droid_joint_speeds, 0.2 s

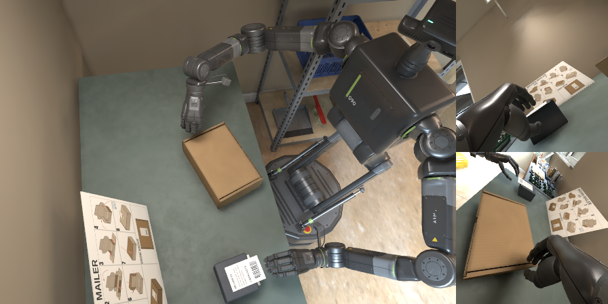R joints 55 47 -45 82 84 -74 -37, 531 -263 941, -2 -3 -100, 51 86 -4, 14, tips 15 32 124, 21 61 125, 4 62 125, -13 62 122, -28 64 109. L joints 64 58 -120 95 -76 -65 154, 513 271 876, 83 -25 -50, -48 14 -86, 36, tips 15 -21 124, 21 -72 125, 4 -73 125, -13 -73 121, -27 -75 109. Torso joints 332. Base. Camera 802 310 1960, -28 -37 -88, -89 45 9

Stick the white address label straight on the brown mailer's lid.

[0.00, 0.00, 0.00, 0.00, 0.00, 0.00, 0.00, 0.85, 0.000, 0.000, 0.000, 0.000, 0.000, 0.000, 0.000, 0.000, 0.000, 0.000, 0.000, 0.000, 0.000, 0.000, 0.000, 0.02, -0.15, 0.09, -0.24, 0.05, 0.13, 0.10, 0.72, 0.000, -0.005, 0.000, 0.000, 0.006, 0.000, 0.000, 0.006, 0.000, 0.000, 0.006, 0.000, 0.000, 0.006, 0.000, 0.000, 0.000, 0.000, 0.00]
